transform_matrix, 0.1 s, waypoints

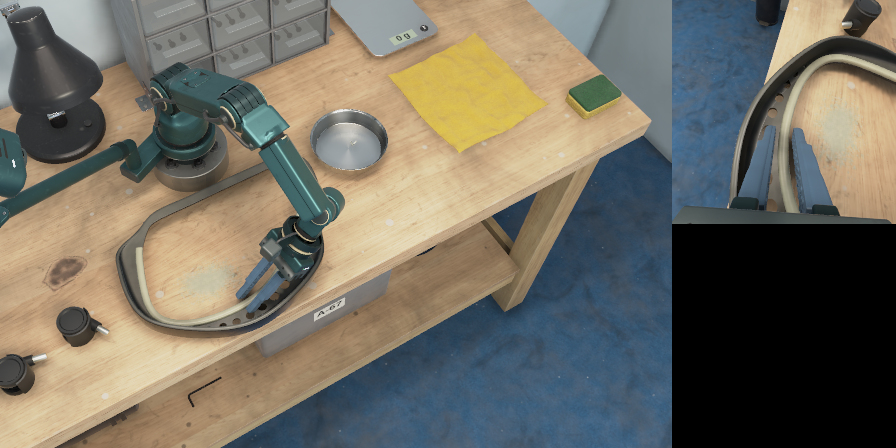R 273 -198 32, -31 -56 -77, -93 35 12, 19. Camera 662 -642 1194, -25 47 -84, 86 51 4
matrix: -0.201 -0.930 -0.308 0.273 -0.754 0.348 -0.557 -0.198 0.625 0.120 -0.772 0.032; gripper: 0.019

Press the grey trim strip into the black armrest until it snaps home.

matrix: -0.203 -0.929 -0.310 0.273 -0.754 0.350 -0.556 -0.198 0.625 0.120 -0.771 0.032
